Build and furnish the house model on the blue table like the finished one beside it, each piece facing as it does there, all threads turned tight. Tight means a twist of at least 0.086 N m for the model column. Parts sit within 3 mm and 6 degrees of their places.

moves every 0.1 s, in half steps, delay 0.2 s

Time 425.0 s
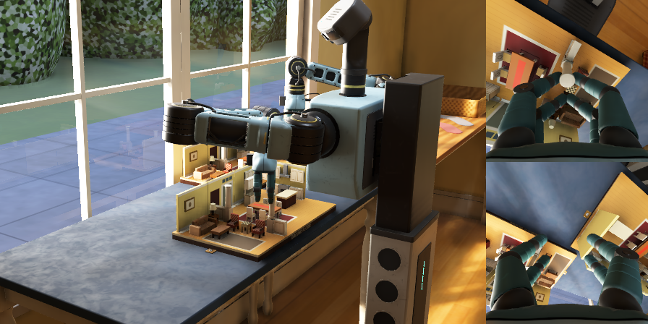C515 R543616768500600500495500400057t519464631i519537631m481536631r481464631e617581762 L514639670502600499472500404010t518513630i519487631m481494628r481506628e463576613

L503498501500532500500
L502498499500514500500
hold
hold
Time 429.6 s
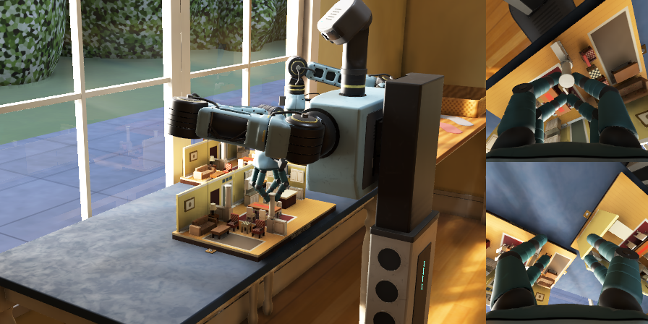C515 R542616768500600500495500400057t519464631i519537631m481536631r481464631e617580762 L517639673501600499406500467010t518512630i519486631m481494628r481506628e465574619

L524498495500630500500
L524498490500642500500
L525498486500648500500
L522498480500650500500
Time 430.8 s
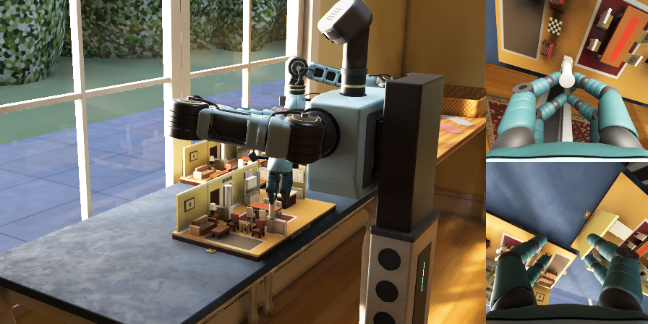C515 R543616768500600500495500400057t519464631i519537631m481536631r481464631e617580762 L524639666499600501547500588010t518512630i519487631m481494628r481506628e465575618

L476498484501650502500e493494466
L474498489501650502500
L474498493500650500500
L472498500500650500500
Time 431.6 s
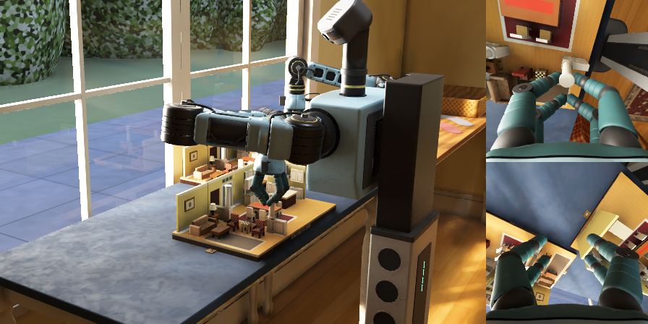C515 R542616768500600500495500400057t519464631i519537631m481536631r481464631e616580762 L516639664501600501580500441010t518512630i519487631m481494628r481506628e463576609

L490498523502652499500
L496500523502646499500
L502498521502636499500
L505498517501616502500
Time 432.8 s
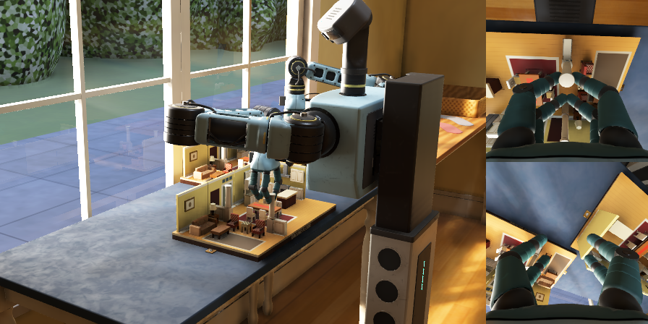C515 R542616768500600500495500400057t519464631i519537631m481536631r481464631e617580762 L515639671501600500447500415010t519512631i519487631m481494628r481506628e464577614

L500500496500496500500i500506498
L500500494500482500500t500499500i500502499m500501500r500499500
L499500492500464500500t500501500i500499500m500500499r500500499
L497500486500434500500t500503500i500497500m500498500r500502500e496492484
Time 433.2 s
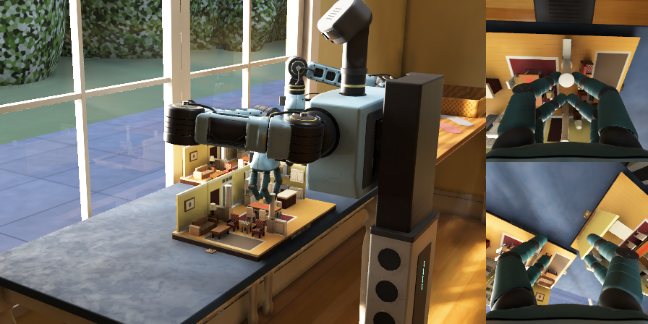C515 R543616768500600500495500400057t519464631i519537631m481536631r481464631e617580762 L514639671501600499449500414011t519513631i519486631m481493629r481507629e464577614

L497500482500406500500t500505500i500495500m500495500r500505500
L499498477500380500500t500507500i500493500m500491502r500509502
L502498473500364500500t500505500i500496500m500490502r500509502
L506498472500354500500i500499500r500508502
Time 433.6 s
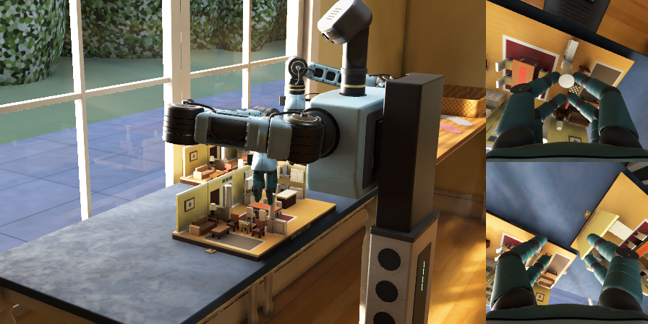C515 R543616768500600500495500400057t519464631i519537631m481536631r481464631e617580762 L514639668502600500493500400021t519518631i519481631m481489629r481511629e463576611

L511500474500350500500m500495501
L516500476500350500500m500497501r500503501e500494496
L520500481500350500500
L525500486501350502500r500502500
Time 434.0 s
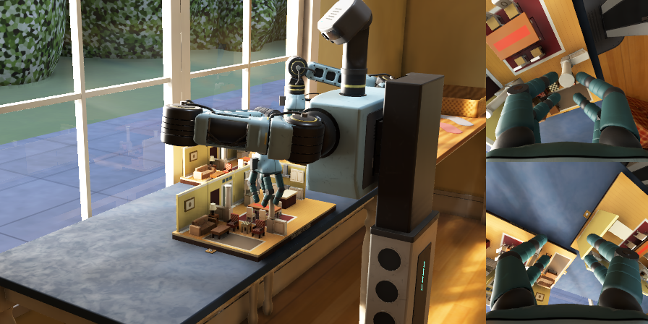C515 R542616768500600500495500400057t519464631i519537631m481536631r481464631e617580762 L516639664501600501570500428025t519520631i519480631m481481631r481518631e463576609

L527500491500348500500m500499500r500501500
L526498496500348500500
L525498503500348500500
L525500507500350500500e510494535
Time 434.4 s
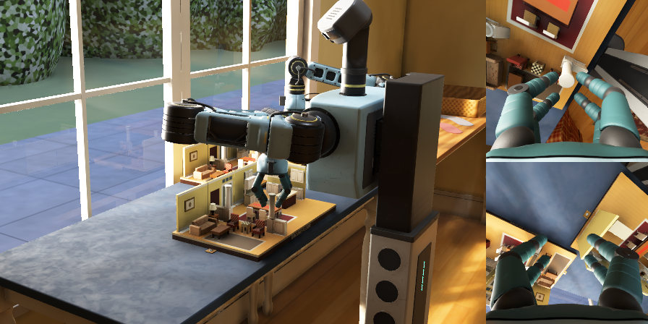C515 R543616768500600500495500400057t519464631i519537631m481536631r481464631e617580762 L519639663500600501600500506024t519520631i519480631m481480631r481520631e463575612

L522500513500350500500
L519500516501350502500
L514498518501350502500
L509498522501348502500
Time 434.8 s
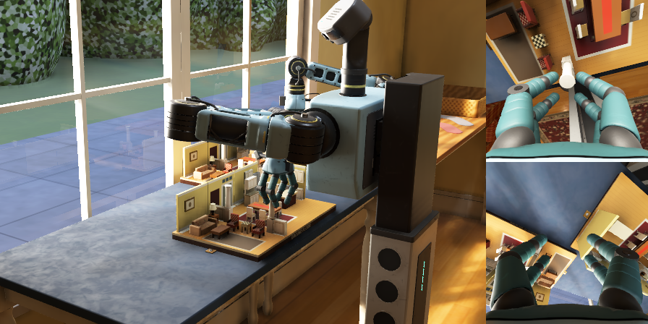C515 R543616768500600500495500400057t519464631i519537631m481536631r481464631e617580762 L523640665499600500560501580024t519520631i519480631m481480631r481520631e465575618

L503498525502348499500
L499500524502350499500
L492500523502350499500
L488500518500350500500
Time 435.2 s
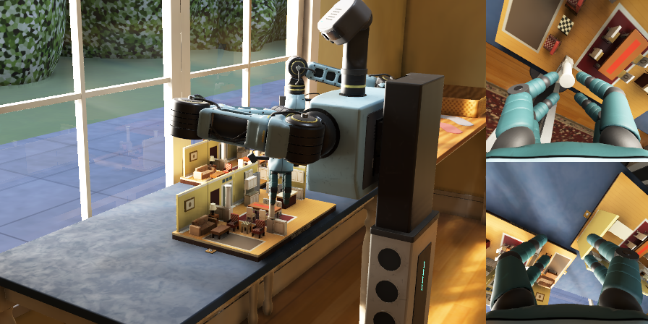C515 R543616768500600500495500400057t519464631i519537631m481536631r481464631e616580762 L524639669498600499478500598024t519520631i519480631m481480631r481520631e466575622

L483500516500350500500e503494501
L479500513500350500500
L477500507501350502500t500495500i500505500m500505500r500495500
L477498501501358502500
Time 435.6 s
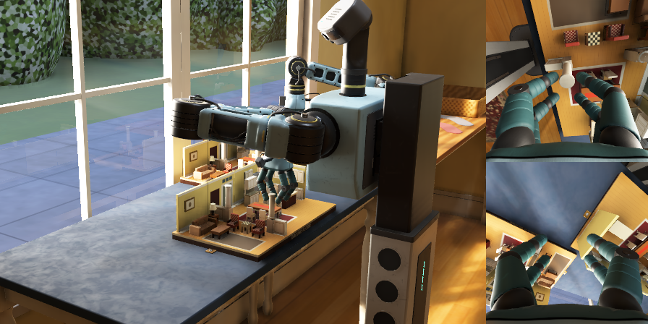C515 R542616768500600500495500400057t519464631i519537631m481536631r481464631e617580762 L521640673500600498412501548024t519520631i519480631m481480631r481520631e466574622

L477498496501372502500t500495500i500505500r500495500
L483498494500398500500t500495500i500505500m500505500r500495500
L487500494500424500500t500497500i500503500m500503500r500498500
L492500497500454500500t500497499i500505498m500505498r500495498
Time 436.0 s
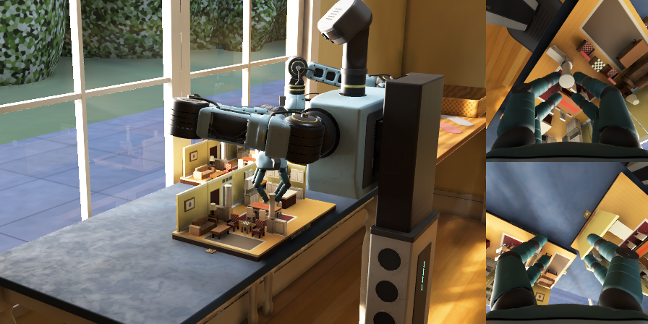C515 R543616768500600500495500400057t519464631i519537631m481536631r481464631e617580762 L518639673500600498403500475014t519515631i519485631m481485631r481515631e465574619

L497500497t500494497i500511495m500509496r500491496
Lt500491495i500517492m500514493r500486493
Li500516493
Lt500493498i500512496m500504499r500496499
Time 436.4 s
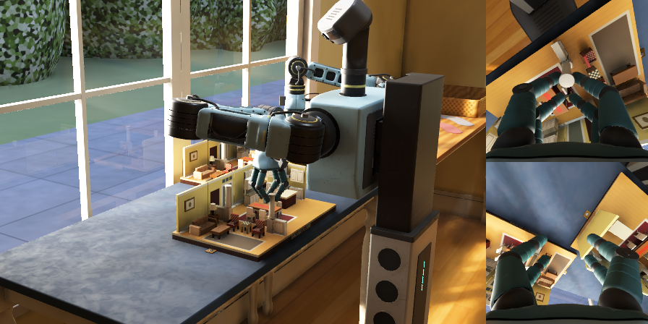C515 R543616768500600500495500400057t519464631i519537631m481536631r481464631e617580762 L517640673501600498410500456011t519513630i519486631m481493628r481507628e465574618

Lt500496499i500507498m500499501r500501501
L503498497500510500500
L506498498500526500500
L509500501500552500500t500496499
L515500500500580500500
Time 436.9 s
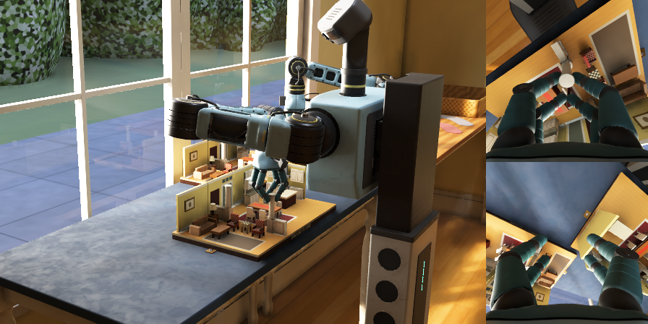C515 R542616768500600500495500400057t519464631i519537631m481536631r481464631e617580762 L517639673501600498408500460011t519513630i519486631m481493629r481507629e465574618

L519500499500608500500
L524500495500630500500i500509497m500501500r500498500
L524500490500642500500t500494498i500510496m500503499r500497499
L525500486500648500500t500493497i500512495m500505498r500495498e505494513
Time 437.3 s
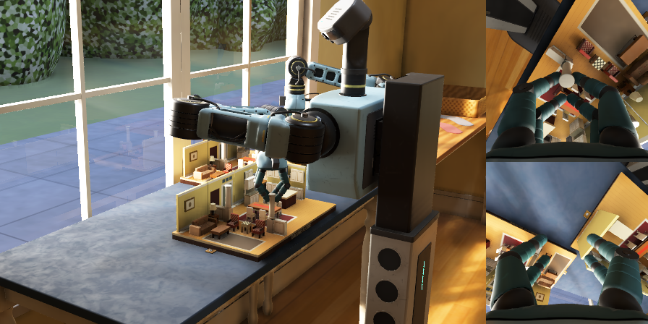C515 R543616768500600500495500400057t519464631i519537631m481536631r481464631e617580762 L520640673500600498401500513011t519513631i519486631m481493629r481507629e466575621

L520500481500650500500t500492497i500513494m500506497r500494497
L516500476500650500500t500491497i500515494m500507497r500493497
L513498473499650498500t500490496i500516493m500508496r500492496
L506498472499650498500r500492496
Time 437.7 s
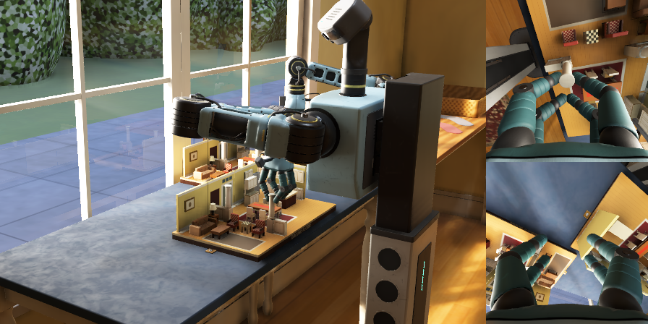C515 R543616768500600500495500400057t519464631i519537631m481536631r481464631e616580762 L523640671498600499445500583010t519513631i519487631m481494628r481506628e467574622

L501500471500650500500
L495500472500650500500
L491498471500650500500
L486498475500650500500
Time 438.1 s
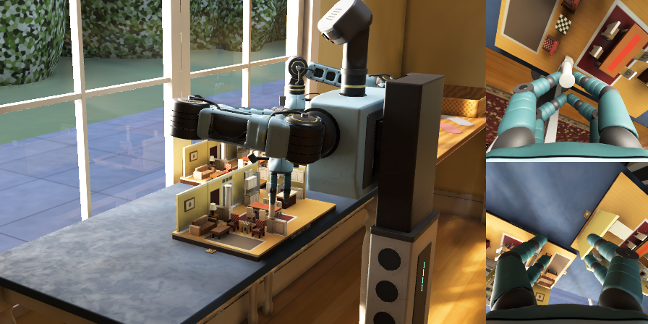C515 R543616768500600500495500400057t519464631i519537631m481536631r481464631e616580762 L524640667498600500527500596010t519513631i519487631m481494628r481506628e465575620

L481500480500650500500
L476500484500650500500e492494464
L474500489500652500500
L474498493500652500500
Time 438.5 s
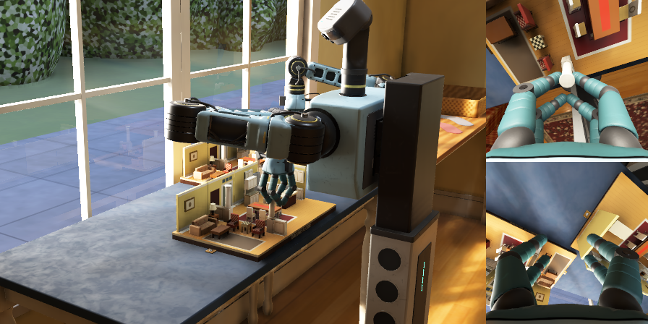C515 R542616768500600500495500400057t519464631i519537631m481536631r481464631e616580762 L521640663499600502590500543010t519513631i519487631m481494628r481506628e464575614

L472498500500652500500
L474500506500650500500
L477500512500650500500
L481500516500650500500
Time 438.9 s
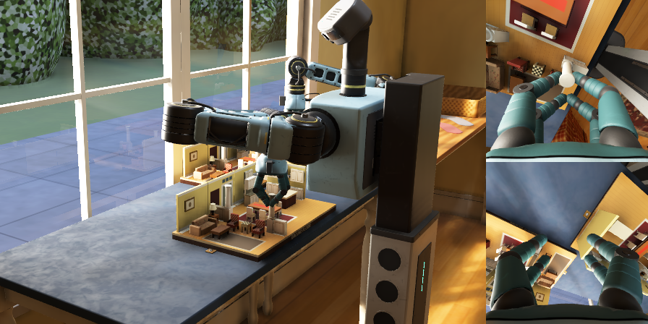C515 R542616768500600500495500400057t519464631i519537631m481536631r481464631e616580762 L517640663501600501591500459010t519513631i519487631m481494628r481506628e463575609

L486498519500650500500e500498506
L491498521500650500500e501498513
L496500523502646499500e503500518
L502500521502638499500e504502522
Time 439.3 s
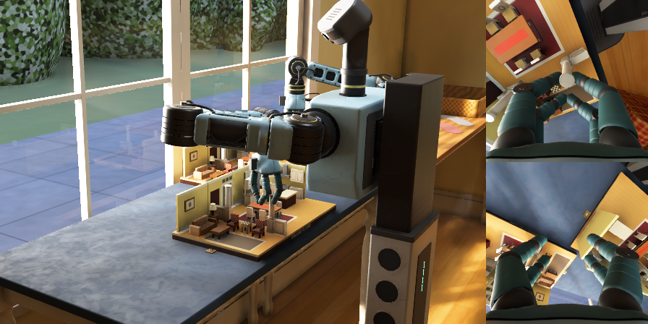C515 R542616768500600500495500400057t519464631i519537631m481536631r481464631e617580762 L514640667502600500529500404010t519513631i519487631m481494628r481506628e463576610

L505498517502616499500
L505498513501590502500
L505498507501560502500
L503498503500534500500
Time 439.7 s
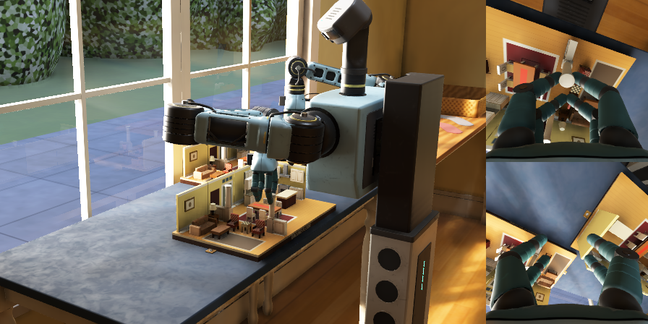C515 R542616768500600500495500400057t519464631i519537631m481536631r481464631e617580762 L514640670502600499460500408010t519513631i519487631m481494628r481506628e463576613

Lt500494498i500511496m500503499r500497499
Lt500496499i500507498m500499501r500501501
hold
hold
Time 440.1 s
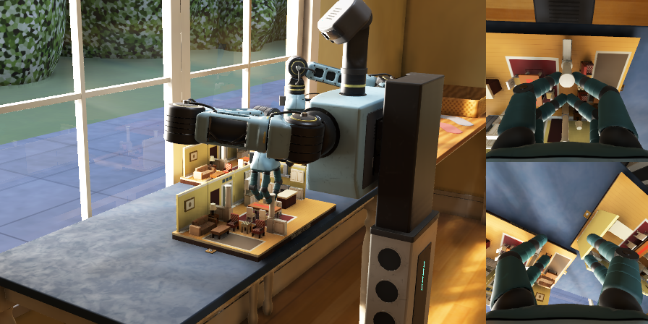C515 R542616768500600500495500400057t519464631i519537631m481536631r481464631e617580762 L515640671502600499447500415011t519513631i519486631m481493629r481507629e464576614

L500500494500484500500t500498499i500504498
L498500490501464502500t500499500i500501500
L497500486501434502500t500502500i500498500m500498500r500502500
L496500480500408500500t500504500i500496500m500496500r500504500
L497500477502384499500t500507499i500494499m500492500r500508500
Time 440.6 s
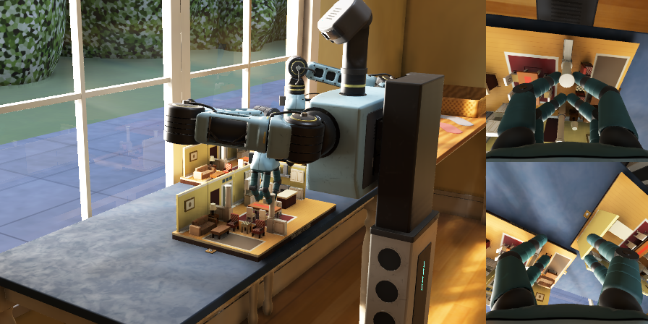C515 R543616768500600500495500400057t519464631i519537631m481536631r481464631e617580762 L514640670501600499462500408013t519514631i519485631m481492629r481508629e464576613

L500500474502370499500t500505500m500491501r500509501e497494475
L505498474500362500500i500497500m500492501r500508501
L509498475500358500500m500494501r500506501
L516500476500356500500m500496501r500504501
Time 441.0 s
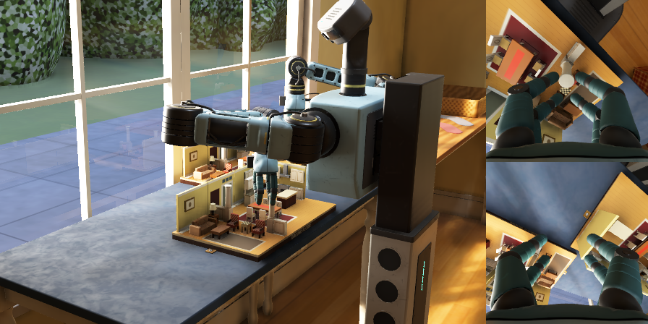C515 R542616768500600500495500400057t519464631i519537631m481536631r481464631e617580762 L514640666502600501530500405024t519520631i519480631m481484630r481516630e463576609

L518500480500356500500
L522500485500356500500
L524498490500356500500
L526500494500356500500e506496526
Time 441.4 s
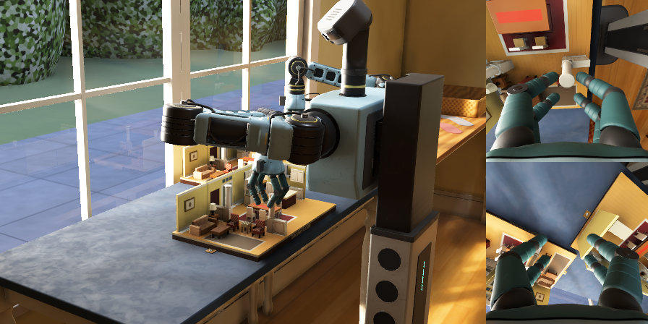C515 R543616768500600500495500400057t519464631i519537631m481536631r481464631e617580762 L517640663501600502590500457025t519520631i519480631m481480631r481519631e463576609

L525500499500356500500e507494529
L526500505500354500500e506496532
L523500510500354500500e510498537
L520498513500356500500e509496533
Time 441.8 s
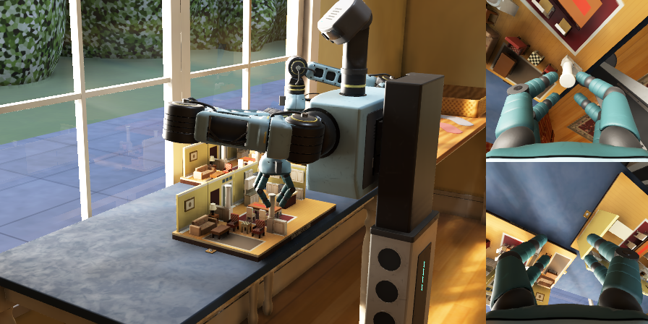C515 R543616768500600500495500400057t519464631i519537631m481536631r481464631e617580762 L521640663499600501593500537025t519520631i519480631m481480631r481519631e464575614

L516498517500356500500
L512500519501356502500
L506500521501356502500
L502500521503356501500
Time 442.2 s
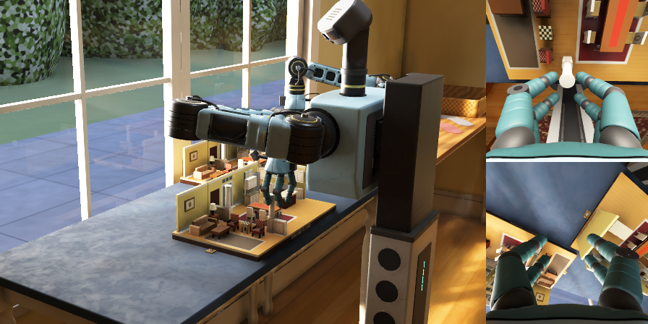C515 R543616768500600500495500400057t519464631i519537631m481536631r481464631e616580762 L524640666498600500536501593025t519520631i519480631m481480631r481519631e465574619

L498498522502358499500t500495500i500505500m500504500r500496500
L493498520502364499500
L491500516500378500500t500495500i500505500m500504500r500496500
L491500510500402500500t500495500i500505500m500504500r500496500
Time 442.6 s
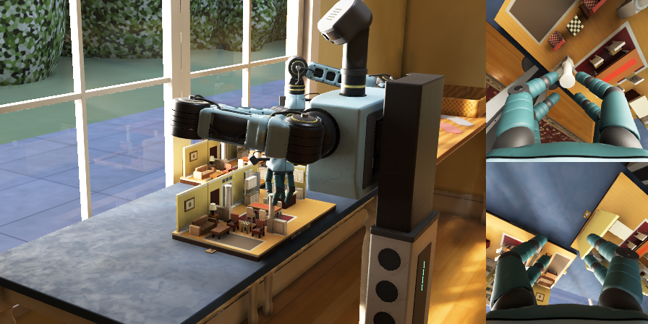C515 R543616768500600500495500400057t519464631i519537631m481536631r481464631e616580762 L524640670499600499457500590019t519517631i519482631m481482631r481517631e466575622

L491500506500428500500t500495500i500505500m500504500r500496500
L494500502500456500500t500497500i500505500m500504500r500496500
Lt500500499i500500499m500504500r500496500
Lt500501499i500500499m500504500r500496500
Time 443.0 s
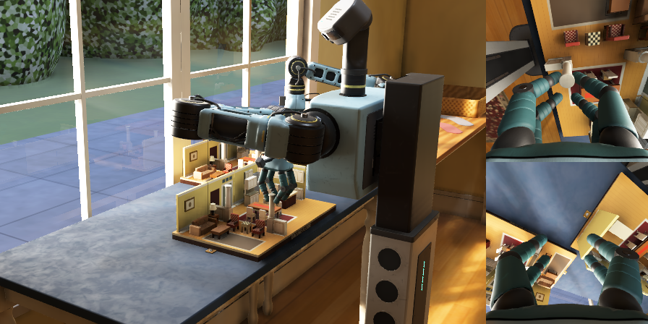C515 R543616768500600500495500400057t519464631i519537631m481536631r481464631e616580762 L522640672499600498420501560012t519514632i519485632m481487631r481513631e466575622

Lm500504500r500496500
Lm500504500r500496500
L501498497m500504500r500496500
L503498497500508500500m500504500r500496500
